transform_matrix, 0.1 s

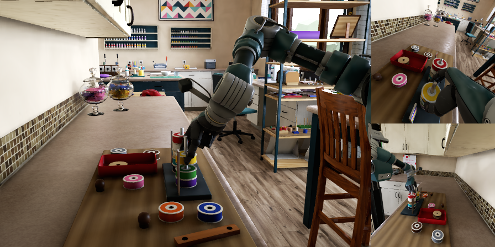R 537 -25 106, 39 12 -92, 29 -96 0, 49, tips 15 14 124, 24 78 125, 7 79 125, -10 42 56, -22 41 51. Base. Camera 373 745 366, 21 -95 -22, -98 -21 0
matrix: 0.877 0.285 0.386 0.537 0.261 -0.958 0.115 -0.025 0.403 0.000 -0.915 0.106; gripper: 0.049; thumb: 0.015 0.014 0.124; index: 0.024 0.078 0.125; middle: 0.007 0.079 0.125; ring: -0.010 0.042 0.056; little: -0.022 0.041 0.051
base: 0.000 0.000 0.000

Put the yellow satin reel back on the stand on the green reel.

matrix: 0.877 0.286 0.387 0.537 0.261 -0.958 0.116 -0.025 0.404 -0.001 -0.915 0.089; gripper: 0.034; thumb: 0.015 0.027 0.123; index: 0.024 0.072 0.125; middle: 0.006 0.074 0.124; ring: -0.010 0.042 0.057; little: -0.021 0.041 0.051
